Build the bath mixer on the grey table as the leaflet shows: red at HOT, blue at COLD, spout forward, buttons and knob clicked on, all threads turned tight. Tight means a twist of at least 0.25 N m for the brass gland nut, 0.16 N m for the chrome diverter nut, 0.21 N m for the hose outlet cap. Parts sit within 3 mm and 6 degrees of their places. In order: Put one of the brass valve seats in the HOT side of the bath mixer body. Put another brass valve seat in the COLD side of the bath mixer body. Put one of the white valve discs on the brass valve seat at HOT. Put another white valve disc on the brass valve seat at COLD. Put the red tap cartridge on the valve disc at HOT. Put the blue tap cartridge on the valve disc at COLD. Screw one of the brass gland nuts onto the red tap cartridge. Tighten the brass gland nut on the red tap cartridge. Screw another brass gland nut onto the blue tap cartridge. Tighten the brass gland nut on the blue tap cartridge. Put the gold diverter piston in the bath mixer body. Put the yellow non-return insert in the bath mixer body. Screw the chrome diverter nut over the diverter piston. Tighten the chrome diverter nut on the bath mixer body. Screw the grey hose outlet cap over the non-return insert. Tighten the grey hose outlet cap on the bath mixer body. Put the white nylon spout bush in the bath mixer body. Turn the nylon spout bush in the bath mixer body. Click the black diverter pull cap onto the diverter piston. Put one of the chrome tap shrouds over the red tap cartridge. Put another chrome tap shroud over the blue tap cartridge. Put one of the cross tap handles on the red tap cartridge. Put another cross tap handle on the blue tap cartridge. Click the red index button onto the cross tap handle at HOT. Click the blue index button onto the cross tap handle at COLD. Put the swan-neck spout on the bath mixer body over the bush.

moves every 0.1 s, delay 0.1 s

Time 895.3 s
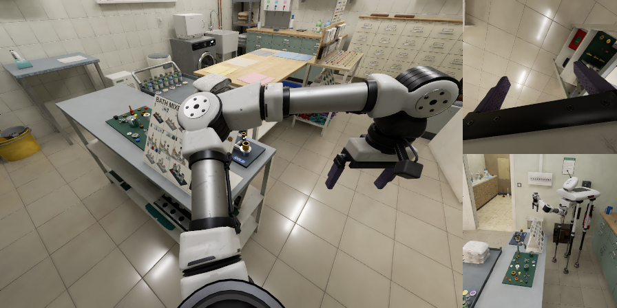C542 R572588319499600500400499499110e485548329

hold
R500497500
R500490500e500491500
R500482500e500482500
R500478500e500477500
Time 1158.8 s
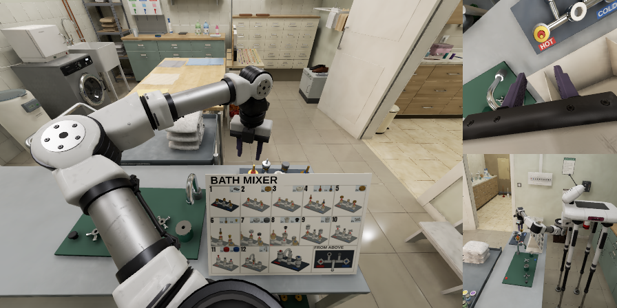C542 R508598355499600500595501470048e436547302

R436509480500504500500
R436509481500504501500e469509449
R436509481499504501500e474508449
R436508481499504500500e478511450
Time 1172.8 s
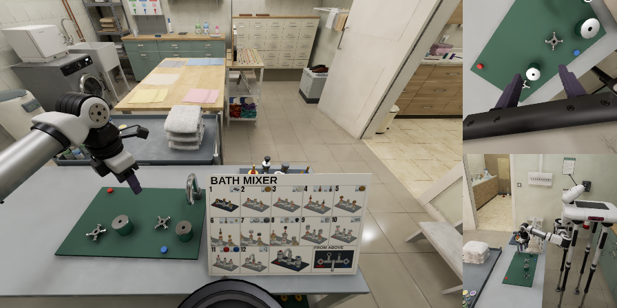C542 R424602326500600500583500445063e411560239

R469550485
R481555491
R491547496
R497533498
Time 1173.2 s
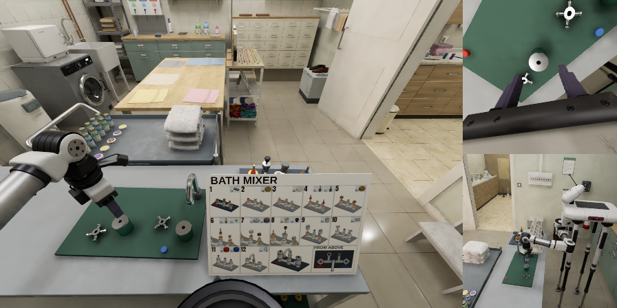C542 R411621319501600500583499445063e410571230

R499516500
R500506500
hold
hold
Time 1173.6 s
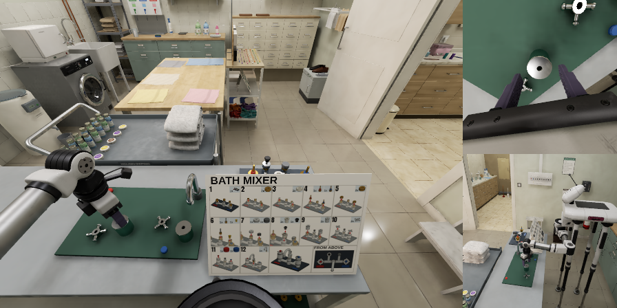C542 R410630319500600500583500445063e410575229

R500509500
R500518501
R500524501
R500523500
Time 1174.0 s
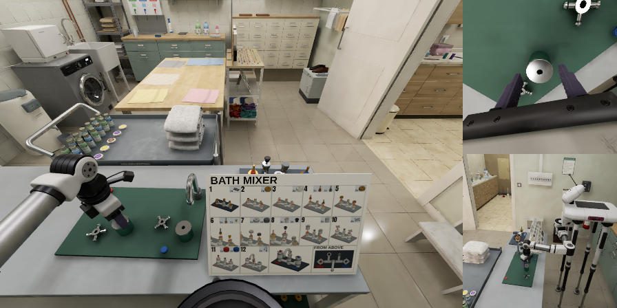C542 R410634319500600500583500445063e410577229

R500519500
R500514500
R500508500
hold
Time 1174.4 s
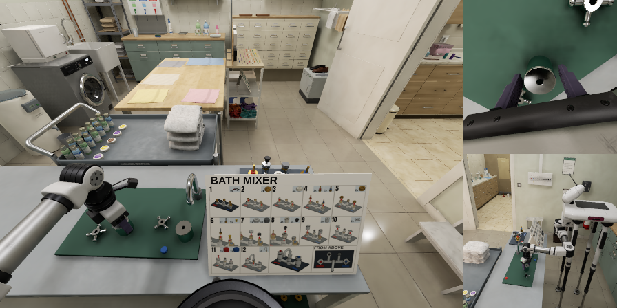C542 R410641319500600500583500445063e410580229

hold
hold
R500500500500500501479
hold
R500500500500500500500
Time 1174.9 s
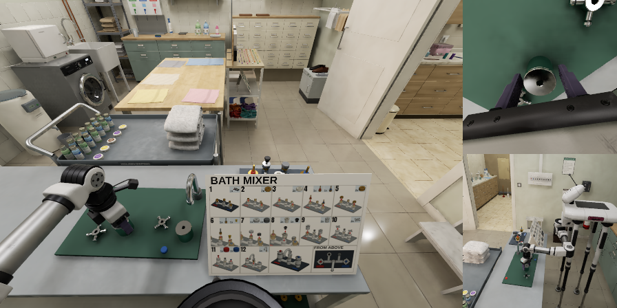C542 R410642319499600500583500445063e410581229

hold
hold
hold
R500496500500500500492
R500489500
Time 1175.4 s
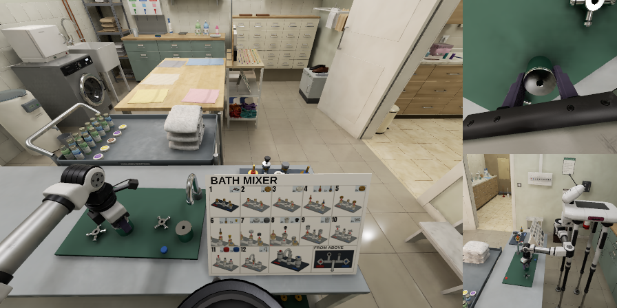C542 R410642319500600500583500445047e410581229

R501476501
R502461502
R506448506
R512441512
